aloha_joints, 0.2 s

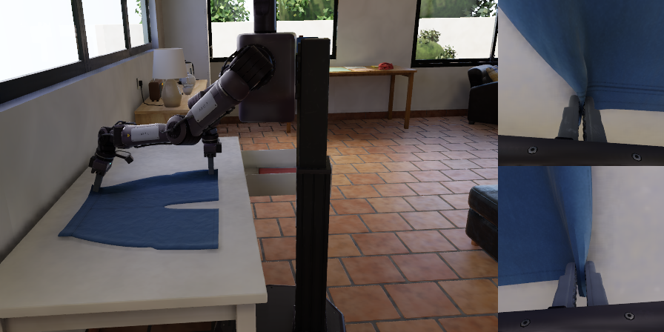R joints 60 54 -94 126 -76 -31 -31, 291 -177 214, 0 0 -100, 18 -98 0, 10. L joints 46 -11 -29 38 0 -67 41, 686 17 203, 34 7 -94, -18 98 0, 5. Torso joints 760. Base. Camera -71 1441 771, 12 -94 -31, -99 -12 -2
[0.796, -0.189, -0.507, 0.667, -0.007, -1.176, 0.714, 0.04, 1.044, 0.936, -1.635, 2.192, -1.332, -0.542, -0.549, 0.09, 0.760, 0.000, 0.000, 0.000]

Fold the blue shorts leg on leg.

[0.784, -0.178, -0.505, 0.709, -0.011, -1.203, 0.711, 0.00, 1.131, 0.920, -1.682, 2.222, -1.352, -0.484, -0.486, 0.05, 0.761, 0.000, 0.000, 0.000]
